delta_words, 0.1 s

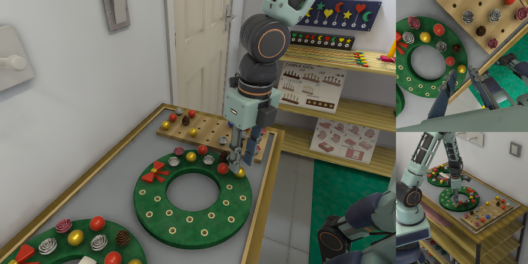R 109 385 410, -1 100 1, 83 0 56, 35. Base. Camera 471, 1 59 81, 100 -1 0

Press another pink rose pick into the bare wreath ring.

R right 16 up 17 away 26 cw 3 B500500500
